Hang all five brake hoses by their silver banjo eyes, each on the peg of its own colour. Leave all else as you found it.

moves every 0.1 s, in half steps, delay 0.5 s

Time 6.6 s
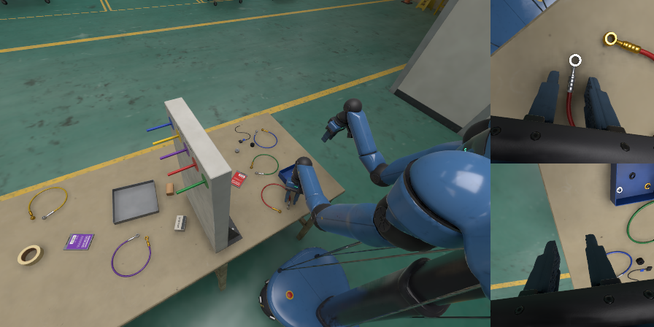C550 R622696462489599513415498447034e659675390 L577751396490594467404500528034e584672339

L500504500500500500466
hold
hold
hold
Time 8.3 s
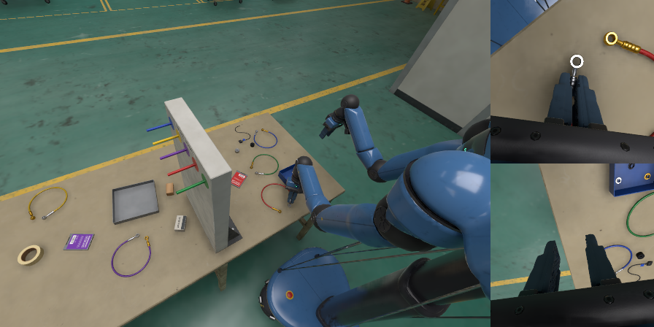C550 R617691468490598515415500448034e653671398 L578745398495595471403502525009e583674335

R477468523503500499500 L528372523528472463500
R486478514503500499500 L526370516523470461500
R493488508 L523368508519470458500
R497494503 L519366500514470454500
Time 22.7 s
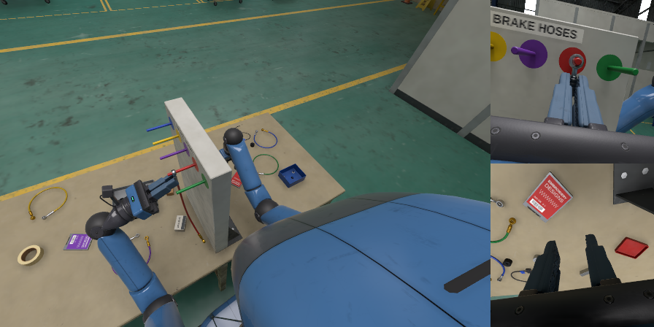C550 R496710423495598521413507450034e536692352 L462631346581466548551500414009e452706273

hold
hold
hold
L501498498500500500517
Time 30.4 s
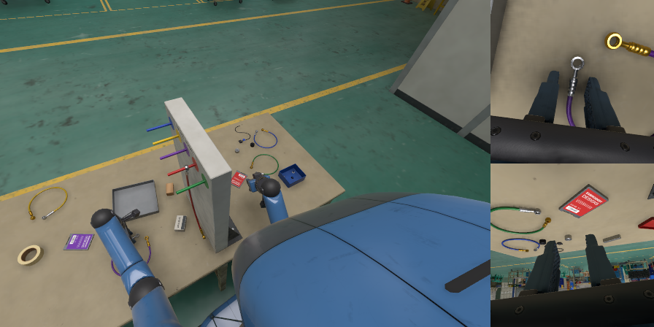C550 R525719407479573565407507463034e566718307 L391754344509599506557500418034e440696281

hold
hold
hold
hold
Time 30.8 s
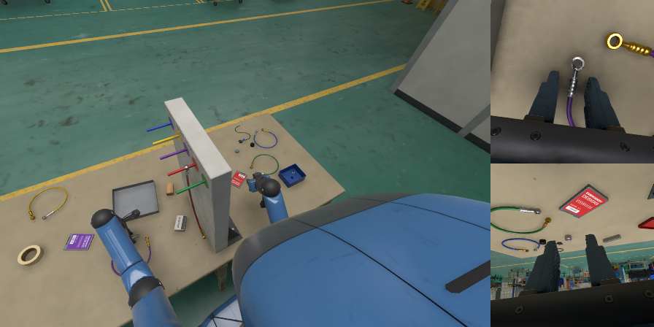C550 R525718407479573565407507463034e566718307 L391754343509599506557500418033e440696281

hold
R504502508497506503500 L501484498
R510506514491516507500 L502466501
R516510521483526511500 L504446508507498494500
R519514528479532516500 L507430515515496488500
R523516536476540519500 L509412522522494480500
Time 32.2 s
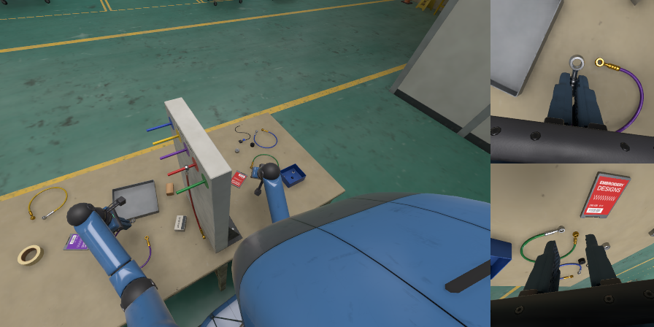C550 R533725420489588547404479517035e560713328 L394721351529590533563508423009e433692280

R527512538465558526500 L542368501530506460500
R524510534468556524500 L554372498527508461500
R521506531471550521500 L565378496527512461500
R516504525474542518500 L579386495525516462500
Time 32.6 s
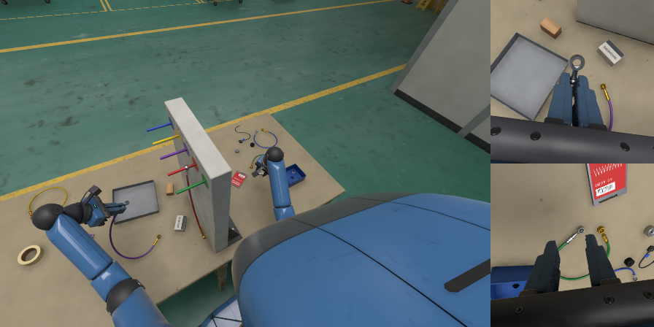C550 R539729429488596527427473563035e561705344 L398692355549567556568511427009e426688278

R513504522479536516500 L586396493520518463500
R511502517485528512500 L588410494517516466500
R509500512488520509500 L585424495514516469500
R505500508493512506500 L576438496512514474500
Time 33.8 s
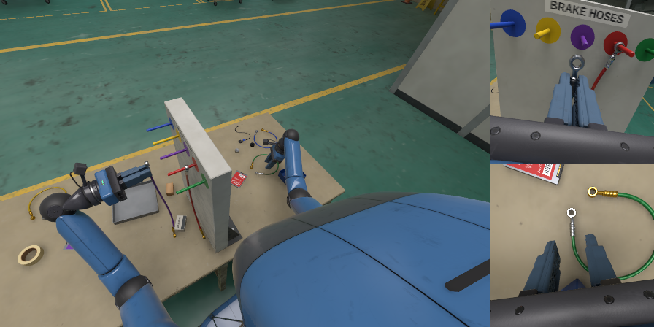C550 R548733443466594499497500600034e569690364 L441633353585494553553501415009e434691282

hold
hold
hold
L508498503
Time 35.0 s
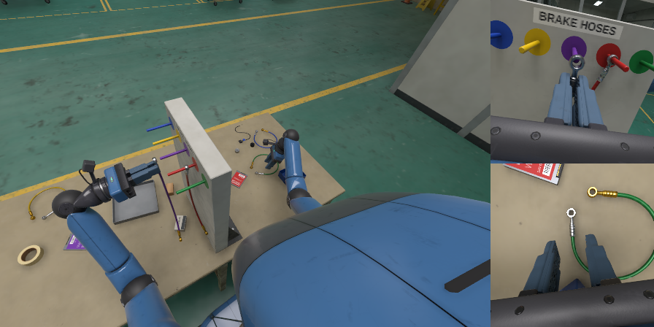C550 R548733443466594499497500600034e569690364 L446631355585490551552500414009e437692283

L539498523
L530498517
L520500509
L509500503
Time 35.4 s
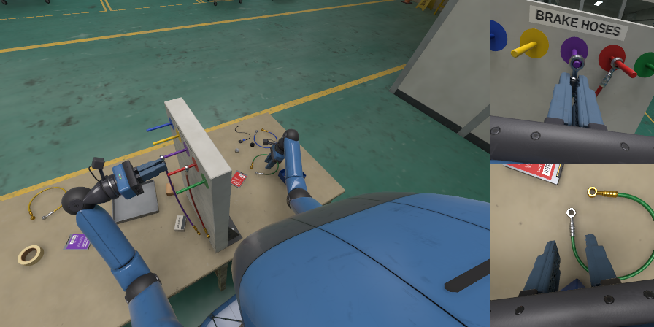C550 R548733443466594499497500600034e569690364 L451631358585490551552500414009e440693285

hold
hold
hold
L500498500502500501517
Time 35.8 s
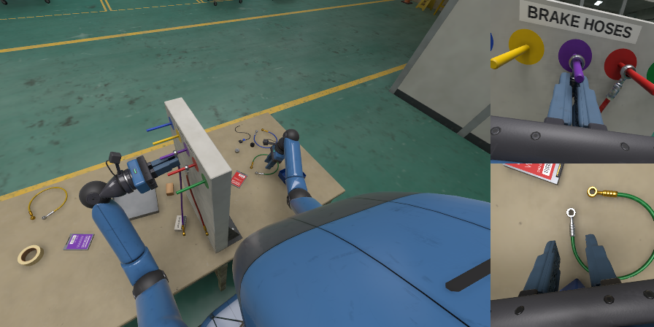C550 R548733443466594499497500600034e569690364 L459631363585490551552500414009e443693287

hold
hold
hold
hold
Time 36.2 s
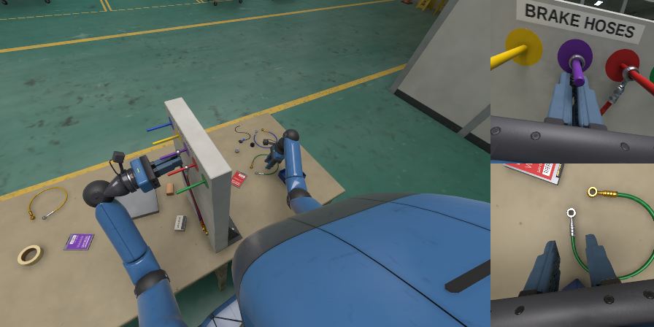C550 R548733443466594499497500600034e569690364 L460631363585490552552500414009e443693287

hold
hold
hold
hold
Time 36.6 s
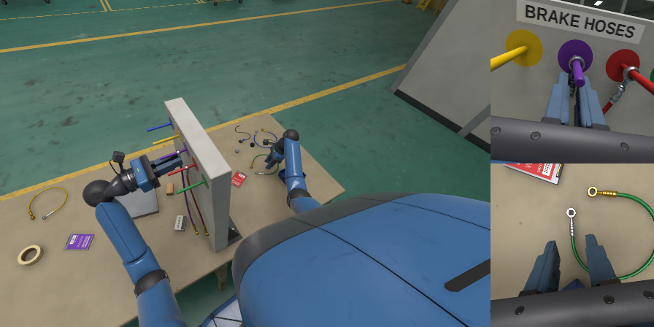C550 R548733443466594499497500600034e569690364 L460631363585490551552501414026e443693287

R496510500 L486500491
R492520504 L473500481
R494528500498500499500 L457500473
R496532499 L446504467500500500508
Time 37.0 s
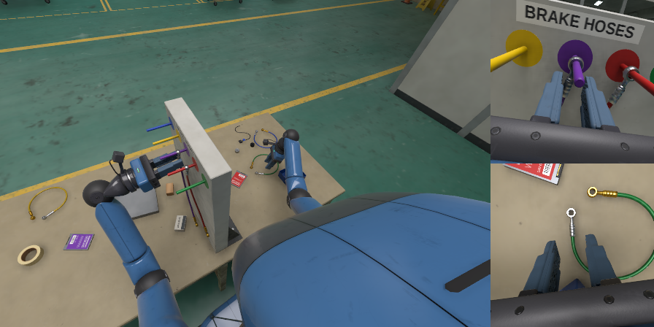C550 R548733443466594499497500600034e569690364 L460631363585490551552501414026e443693287

R497526497 L445528465499496508500
R499514497 L454558464498490516500
R501506498 L470588466498484523500
L486606467499478527500
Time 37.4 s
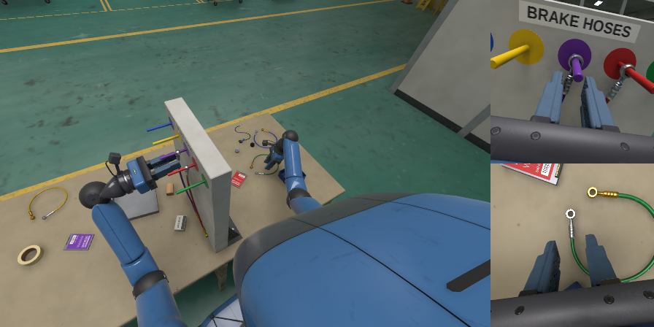C550 R547736443466594499497500600034e568690364 L456631360585490551552501414026e441693285

L500614470497472531500
L508614473497470531500
L512606474498472529500
L512594479497474526500
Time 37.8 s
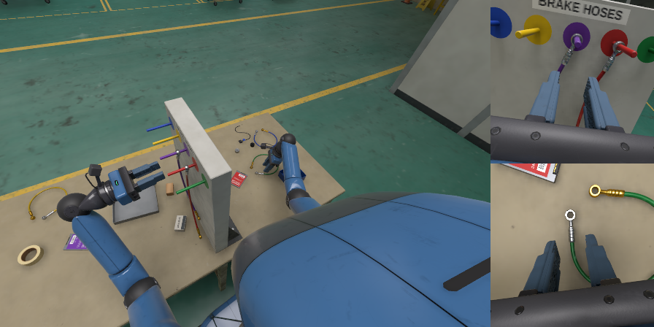C550 R546741443466594498497501600034e568690364 L444640353583497556556504417034e439697277

L511580481495476524500
L511568483497480520500
L507552486498486516500
L506540489498490512500
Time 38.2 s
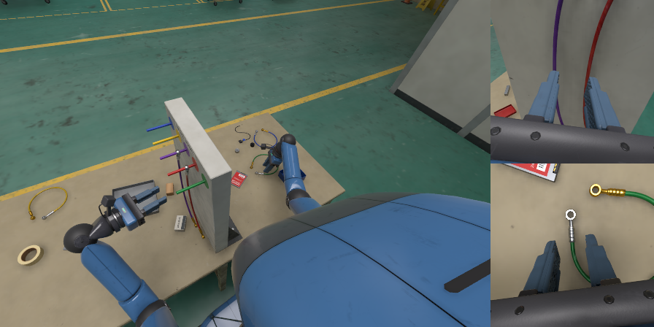C550 R547741443466594498497500600034e568690364 L444666347567515572570517431034e452710262

L503526492500492506500
L502514494499496504500
hold
hold
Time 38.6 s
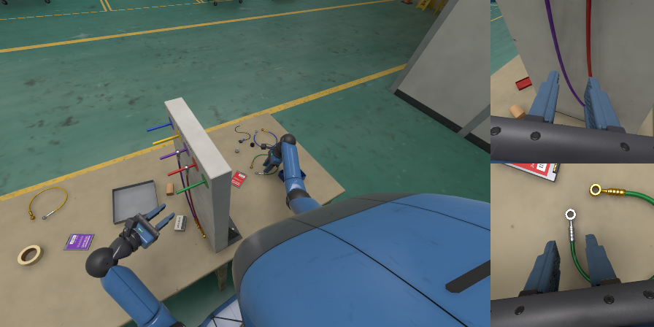C550 R547741443466594499497500600034e568690364 L447682342551527582577529443034e465716251

L500500500
hold
hold
hold
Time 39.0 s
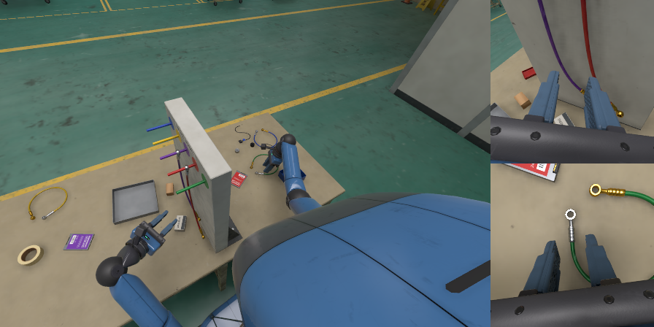C550 R547741443466594499497500600034e568690364 L447687341545530584578532446034e469717248

R494506498500506500500
R486516497502512501500
R482530498502516501500
R482538498499516502500
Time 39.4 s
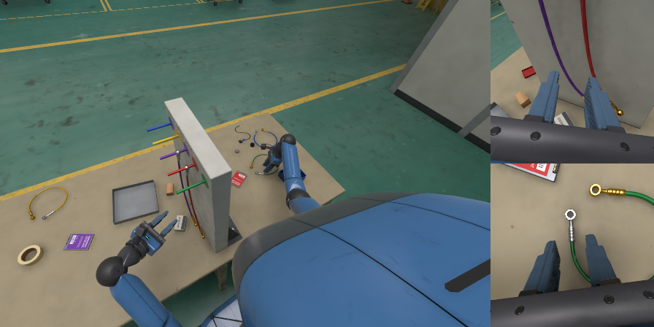C550 R547741443466594499497500600034e568690364 L447688341545530584578532446034e469717248

R490538498500512500500
R496530499
R500520500
R500510500
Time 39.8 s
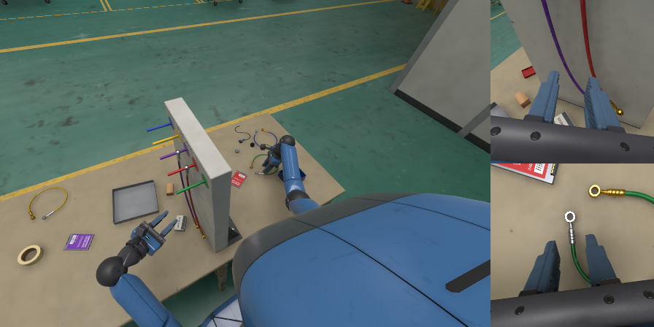C550 R545744443466594501503500600034e567693362 L447688341545530584578532446034e469717248

R500504500
hold
hold
R500498500500500500466
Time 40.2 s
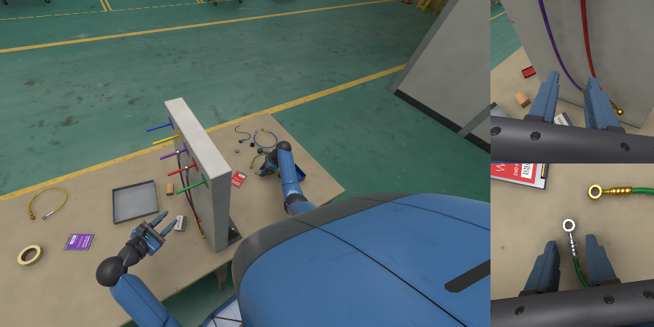C550 R543752442466594504510500599034e566693360 L447688341545530584578532446034e469717248

hold
hold
hold
hold
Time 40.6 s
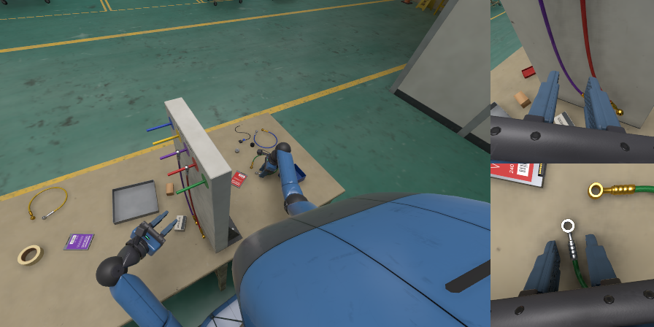C550 R543753442466594504510500599034e566693361 L447687341545530584578532446034e469717248

hold
hold
hold
hold
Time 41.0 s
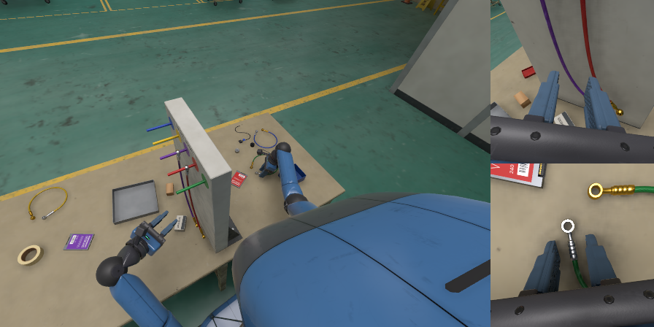C550 R543753442466594504510500599028e566693361 L447687341545530584578532446034e469717248

hold
hold
hold
hold
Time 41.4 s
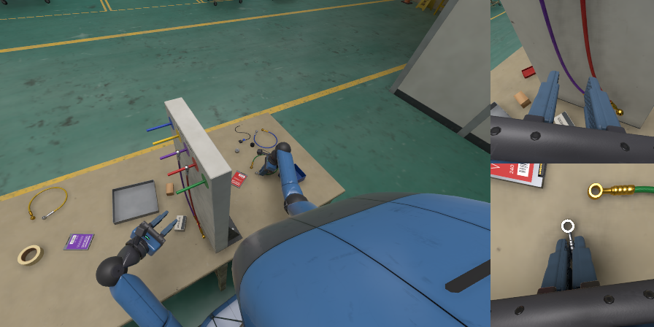C550 R543753442466594504510500599009e566693361 L447687341545530584578532446034e469717248

R501484498
R502466501
R506454507502494490500
R510444514503488480500
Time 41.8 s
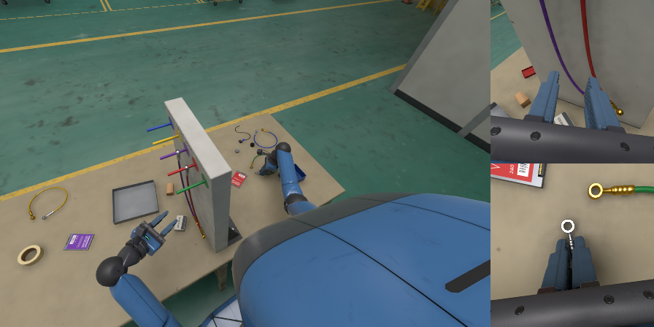C550 R543753442466594504510500599009e566693361 L447687341545530584578532446034e469717248

R514434524504480467500
R518426532504474459500
R525416537505472453500
R529406536504468448500
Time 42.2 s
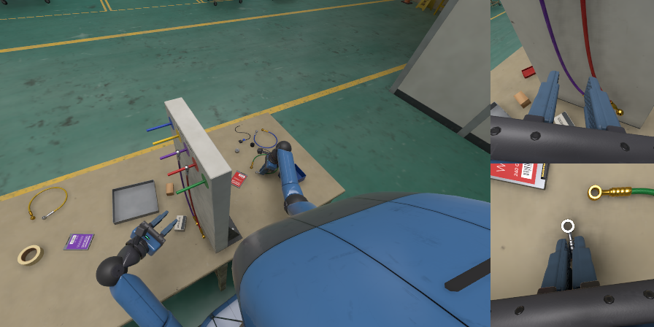C550 R543748443467594504510499600009e566693361 L447687341545530584578532446034e469717248

R533398533502466448500
R534394530498466446500
R535392526496466447500
R535392519492464446500
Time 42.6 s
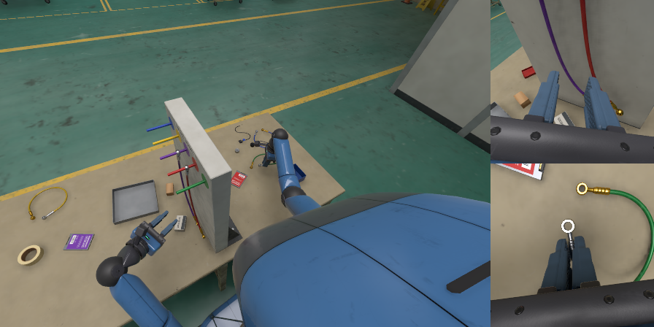C550 R547733449492600504492496600009e560684369 L447687341545530584578532446034e469717248

R538394514488464446500
R537396509485466448500
R537400505481466448500
R535404498477466447500
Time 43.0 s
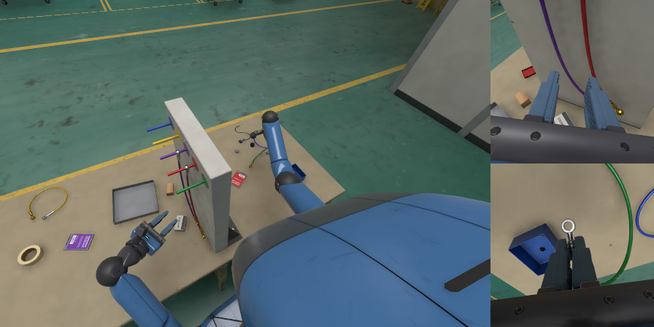C550 R554710456530595507467503594009e552671376 L447687341545530584578532446034e469717248

R531408490472470447500
R529414485468472448500
R527420480464476448500
R523430472461478449500
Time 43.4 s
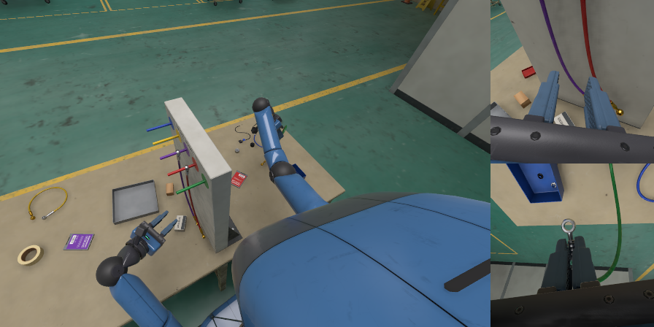C550 R562687459562578511449529581009e546664378 L447688341545530584578532446034e469717248

R517438466459482449500
R513444458457486450500
R507450447454488451500
R501458439452492450500
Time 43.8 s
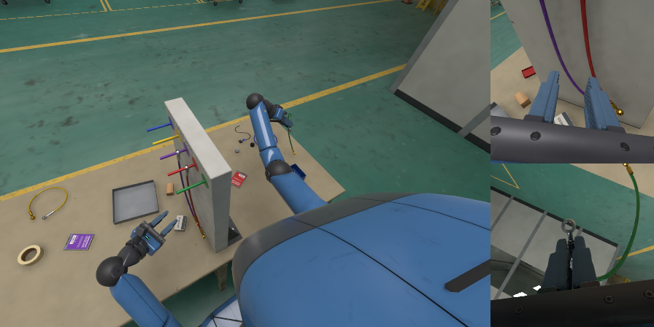C550 R569668456584552514451565558009e543665377 L447688341545530584578532446034e469717248

R496466430450496450500
R491470420450498450500
R486476410450502452500
R481480401450504452500
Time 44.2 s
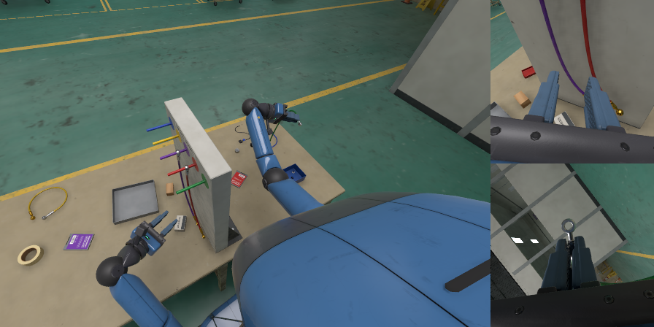C550 R572654448597522514475593526009e541675370 L447688341545530584578532446034e469717248

R477482394450504452500
R475486389450506452500
R474488386450506450500
R474488384452506450500
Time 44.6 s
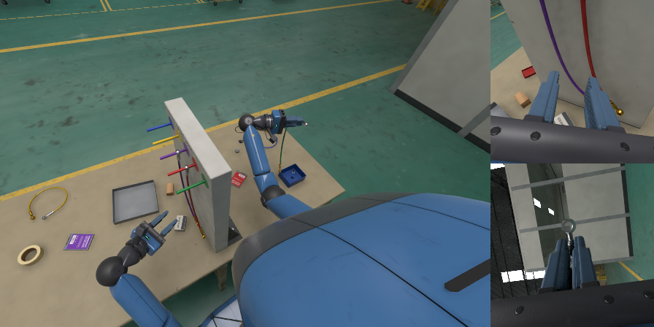C550 R571646432598491515511599489009e542691357 L447688341545530584578532446034e469717248

R478488385452506450500
R481488391454506451500
R484490405458504453500
R489490419463504456500
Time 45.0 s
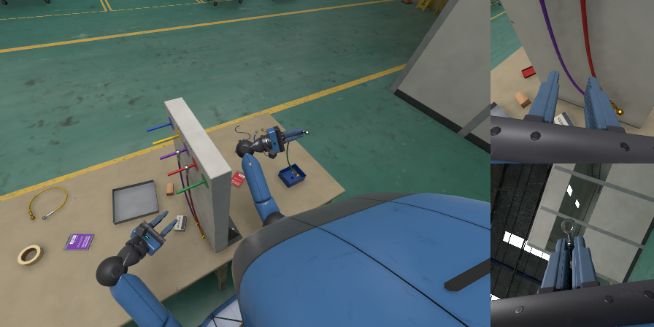C550 R565643408591464521542577452009e548708334 L447688341545530584578532446034e469717248

R494492436469502463500
R495494449473500469500
R496494464479500475500
R498496476486500480500
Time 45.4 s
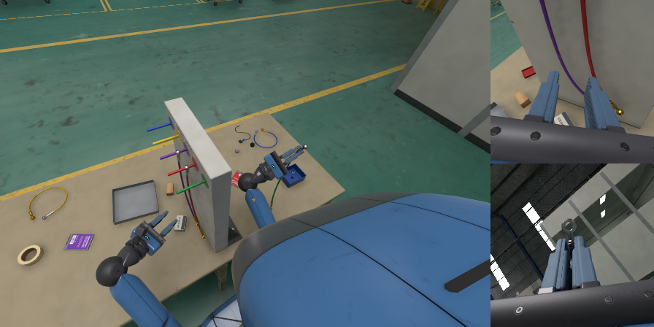C550 R561640384574443535561536429009e561717308 L447687341545530584578532446034e469717248

R499498485492500486500
R499498491496500494500
R500498496
R501498498498500499500
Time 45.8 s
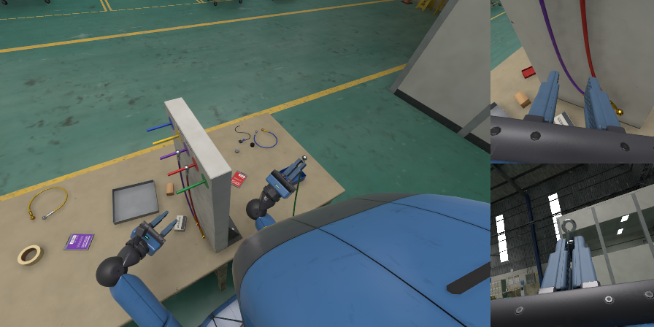C550 R559638371559435549565501424009e575718293 L447687341545530584578532446034e469717248

R500500500
hold
hold
hold
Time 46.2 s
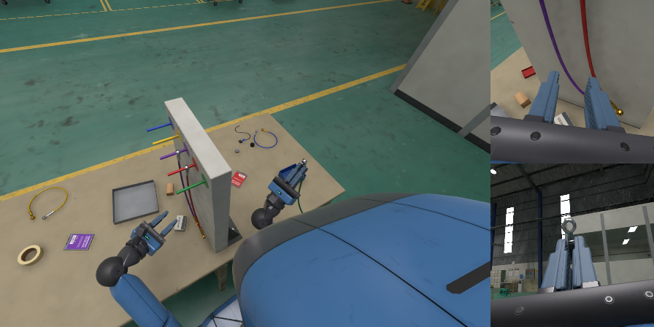C550 R559638368553434552564492424009e578717290 L447687341545530584578532446034e469717248

B499502500
B497508500
B494516500
B491523500
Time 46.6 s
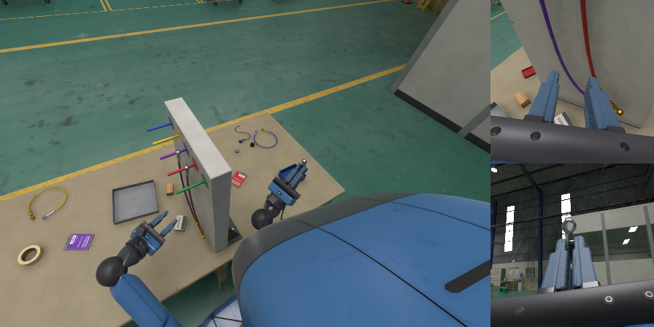C550 R559638367553434553564491424009e579717290 L447687341545530584578532446034e469717248

B488529501
B486535501
B484540500
B483544500
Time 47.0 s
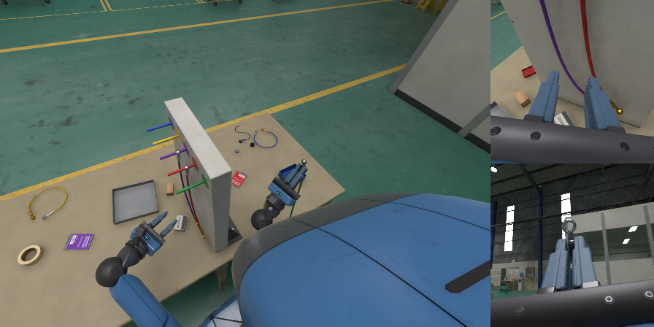C550 R558638366553434553564491424009e576717287 L447688340545530584578532446034e467717245

B482546501
B482547501
B482546500
B483545500
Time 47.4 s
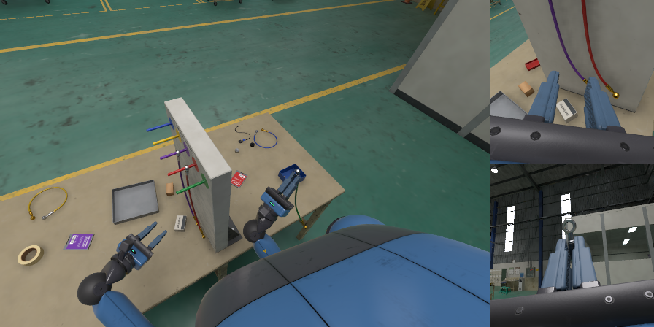C550 R549638353553434553565491424009e567717273 L438687326545530584578532446034e458717231

B483542501
B485538501
B487532500
B490527500
